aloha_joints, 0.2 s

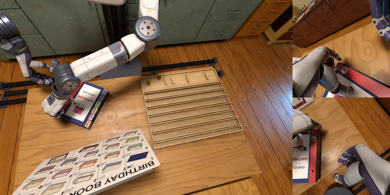R joints 59 49 -62 109 64 -82 104, 529 -152 102, -16 59 -79, 67 -52 -53, 31, tips 15 24 124, 21 70 125, 4 70 125, -13 71 121, -27 73 109. L joints 74 8 -84 61 73 -49 2, 658 -78 58, -1 0 -100, -63 78 1, 57, tips 17 4 123, 15 -91 125, 7 -44 74, -10 -40 66, -21 -39 60. Torso joints 657. Base. Camera 815 268 656, -40 3 -92, -11 99 8
[1.288, 0.138, -1.464, 1.059, 1.276, -0.856, 0.035, 0.59, 0.017, 0.004, 0.123, 0.015, -0.091, 0.125, 0.007, -0.044, 0.074, -0.010, -0.040, 0.066, -0.021, -0.039, 0.060, 1.025, 0.849, -1.091, 1.904, 1.124, -1.434, 1.813, 0.32, 0.015, 0.024, 0.124, 0.021, 0.070, 0.125, 0.004, 0.070, 0.125, -0.013, 0.071, 0.121, -0.027, 0.073, 0.109, 0.657, 0.000, 0.000, 0.000]

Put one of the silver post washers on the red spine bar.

[1.308, 0.158, -1.451, 1.099, 1.277, -0.877, 0.049, 0.55, 0.016, -0.001, 0.123, 0.015, -0.090, 0.125, 0.007, -0.044, 0.075, -0.010, -0.041, 0.065, -0.021, -0.039, 0.060, 1.025, 0.849, -1.091, 1.904, 1.124, -1.433, 1.813, 0.32, 0.015, 0.024, 0.124, 0.021, 0.070, 0.125, 0.004, 0.070, 0.125, -0.013, 0.071, 0.121, -0.027, 0.073, 0.109, 0.657, 0.000, 0.000, 0.000]
